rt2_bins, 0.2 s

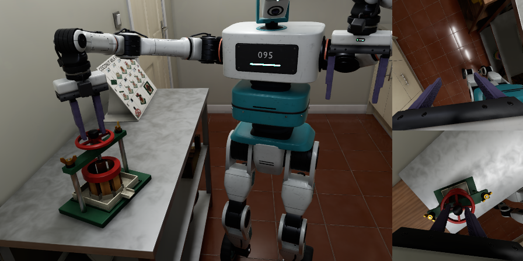R 567 -396 232, 0 0 -100, -85 52 0, 44. L 294 265 302, 0 0 -100, 0 -100 0, 101. Base. Camera 1177 232 641, -80 -39 -46, -41 91 -7

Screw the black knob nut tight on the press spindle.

0 128 128 128 128 128 135 167 128 128 128 128 128 128 54 128 128 128
